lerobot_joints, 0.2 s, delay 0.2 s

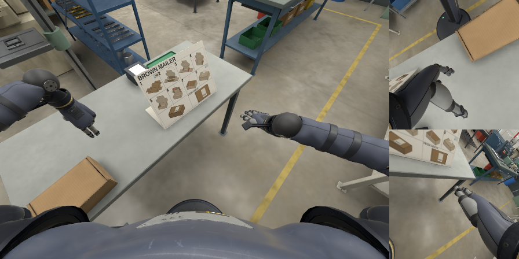R joints 43 65 -70 127 30 -68 68, 441 -242 946, -7 0 -100, 100 0 -7, 30, tips 56 104 75, 27 143 97, 5 154 102, -18 145 98, -40 123 85. L joints 41 72 -47 102 76 -89 -95, 448 457 994, 29 51 -81, 40 70 59, 96, tips 15 12 123, 24 -106 124, 6 -107 125, -10 -40 66, -21 -39 60. Torso joints 807. Base. Head 0 59. Camera 118 1 1503, 52 0 -85, 0 -100 0
{"right_j1.pos": 42.9, "right_j2.pos": 64.6, "right_j3.pos": -70.0, "right_j4.pos": 126.6, "right_j5.pos": 30.0, "right_j6.pos": -67.9, "right_j7.pos": 68.2, "right_grip.pos": 31, "right_thumb_x.pos": 55.5, "right_thumb_y.pos": 103.5, "right_thumb_z.pos": 74.6, "right_index_x.pos": 26.9, "right_index_y.pos": 143.2, "right_index_z.pos": 97.0, "right_middle_x.pos": 4.8, "right_middle_y.pos": 153.7, "right_middle_z.pos": 101.6, "right_ring_x.pos": -17.7, "right_ring_y.pos": 145.1, "right_ring_z.pos": 97.6, "right_little_x.pos": -40.2, "right_little_y.pos": 122.9, "right_little_z.pos": 85.0, "left_j1.pos": 40.6, "left_j2.pos": 71.6, "left_j3.pos": -46.6, "left_j4.pos": 101.6, "left_j5.pos": 76.3, "left_j6.pos": -88.9, "left_j7.pos": -95.3, "left_grip.pos": 100, "left_thumb_x.pos": 14.9, "left_thumb_y.pos": 12.1, "left_thumb_z.pos": 122.8, "left_index_x.pos": 23.5, "left_index_y.pos": -106.0, "left_index_z.pos": 124.1, "left_middle_x.pos": 6.0, "left_middle_y.pos": -106.7, "left_middle_z.pos": 125.0, "left_ring_x.pos": -10.0, "left_ring_y.pos": -40.2, "left_ring_z.pos": 66.0, "left_little_x.pos": -21.2, "left_little_y.pos": -39.1, "left_little_z.pos": 59.7, "t1.pos": 806.5, "forward.pos": 0.0, "left.pos": 0.0, "turn_left.pos": 0.0, "pan.pos": 0.1, "tilt.pos": 58.6}

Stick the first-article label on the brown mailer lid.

{"right_j1.pos": 42.8, "right_j2.pos": 64.8, "right_j3.pos": -70.0, "right_j4.pos": 126.8, "right_j5.pos": 29.9, "right_j6.pos": -67.9, "right_j7.pos": 68.3, "right_grip.pos": 32, "right_thumb_x.pos": 55.5, "right_thumb_y.pos": 103.5, "right_thumb_z.pos": 74.6, "right_index_x.pos": 26.7, "right_index_y.pos": 143.1, "right_index_z.pos": 96.9, "right_middle_x.pos": 4.8, "right_middle_y.pos": 153.7, "right_middle_z.pos": 101.7, "right_ring_x.pos": -17.8, "right_ring_y.pos": 145.2, "right_ring_z.pos": 97.5, "right_little_x.pos": -40.2, "right_little_y.pos": 122.7, "right_little_z.pos": 84.4, "left_j1.pos": 40.5, "left_j2.pos": 71.8, "left_j3.pos": -46.6, "left_j4.pos": 101.9, "left_j5.pos": 76.4, "left_j6.pos": -88.7, "left_j7.pos": -95.2, "left_grip.pos": 100, "left_thumb_x.pos": 14.7, "left_thumb_y.pos": 12.4, "left_thumb_z.pos": 123.5, "left_index_x.pos": 23.7, "left_index_y.pos": -106.0, "left_index_z.pos": 124.0, "left_middle_x.pos": 6.0, "left_middle_y.pos": -106.2, "left_middle_z.pos": 125.1, "left_ring_x.pos": -10.0, "left_ring_y.pos": -40.3, "left_ring_z.pos": 66.2, "left_little_x.pos": -21.1, "left_little_y.pos": -39.4, "left_little_z.pos": 60.3, "t1.pos": 806.5, "forward.pos": 119.6, "left.pos": -2.7, "turn_left.pos": -2.7, "pan.pos": 0.0, "tilt.pos": 58.6}
